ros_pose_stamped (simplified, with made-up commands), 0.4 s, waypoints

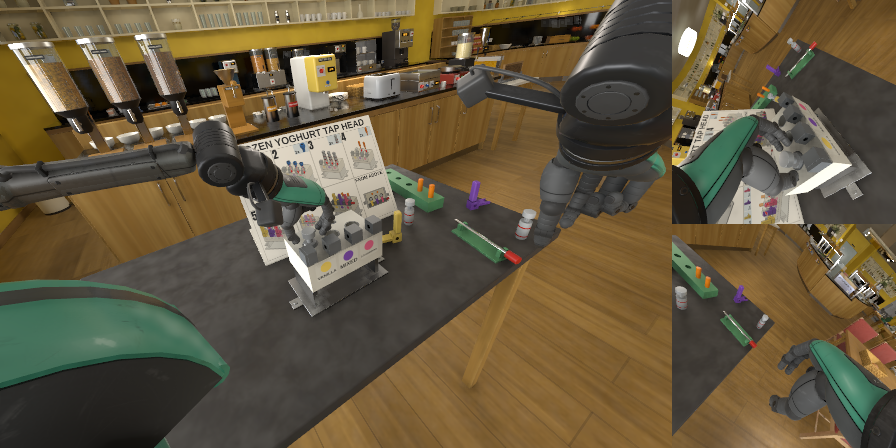R 500 30 230, 5 1 -100, 98 -21 5, 40, tips 15 19 125, 24 74 125, 6 74 125, -10 40 66, -22 39 60. L 394 367 157, 10 24 -96, -95 32 -2, 38, tips 15 -20 124, 24 -73 125, 6 -73 126, -10 -41 63, -22 -40 57. Base. Head 39 28. Camera 139 58 437, 61 56 -56, 63 -77 -10
right_pose: {position: {x: 0.5004, y: 0.0304, z: 0.2297}, orientation: {x: 0.776, y: 0.630, z: 0.020, w: 0.013}}
right_gripper: {position: 0.0401}
right_thumb: {thumb_x: 0.0145, thumb_y: 0.0193, thumb_z: 0.1246}
right_index: {index_x: 0.0237, index_y: 0.0742, index_z: 0.1254}
right_middle: {middle_x: 0.0065, middle_y: 0.0744, middle_z: 0.1251}
right_ring: {ring_x: -0.0099, ring_y: 0.0399, ring_z: 0.0660}
right_little: {little_x: -0.0215, little_y: 0.0386, little_z: 0.0597}
left_pose: {position: {x: 0.3936, y: 0.3666, z: 0.1567}, orientation: {x: -0.579, y: 0.805, z: 0.069, w: 0.113}}
left_gripper: {position: 0.0377}
left_thumb: {thumb_x: 0.0150, thumb_y: -0.0201, thumb_z: 0.1245}
left_index: {index_x: 0.0236, index_y: -0.0726, index_z: 0.1254}
left_middle: {middle_x: 0.0062, middle_y: -0.0730, middle_z: 0.1257}
left_ring: {ring_x: -0.0102, ring_y: -0.0414, ring_z: 0.0634}
left_little: {little_x: -0.0218, little_y: -0.0398, little_z: 0.0573}
base: {forward: 0.0000, left: 0.0000, turn_left: 0.000}
head: {pan: 0.688, tilt: 0.481}

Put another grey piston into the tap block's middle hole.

right_pose: {position: {x: 0.5005, y: 0.0304, z: 0.2296}, orientation: {x: 0.776, y: 0.630, z: 0.020, w: 0.013}}
right_gripper: {position: 0.0398}
right_thumb: {thumb_x: 0.0146, thumb_y: 0.0191, thumb_z: 0.1246}
right_index: {index_x: 0.0236, index_y: 0.0739, index_z: 0.1254}
right_middle: {middle_x: 0.0065, middle_y: 0.0745, middle_z: 0.1251}
right_ring: {ring_x: -0.0099, ring_y: 0.0399, ring_z: 0.0655}
right_little: {little_x: -0.0213, little_y: 0.0386, little_z: 0.0598}
left_pose: {position: {x: 0.3938, y: 0.3667, z: 0.1653}, orientation: {x: -0.579, y: 0.805, z: 0.069, w: 0.113}}
left_gripper: {position: 0.0378}
left_thumb: {thumb_x: 0.0152, thumb_y: -0.0195, thumb_z: 0.1245}
left_index: {index_x: 0.0236, index_y: -0.0727, index_z: 0.1254}
left_middle: {middle_x: 0.0061, middle_y: -0.0731, middle_z: 0.1257}
left_ring: {ring_x: -0.0102, ring_y: -0.0407, ring_z: 0.0655}
left_little: {little_x: -0.0215, little_y: -0.0395, little_z: 0.0585}
base: {forward: 0.0000, left: 0.0001, turn_left: 0.000}
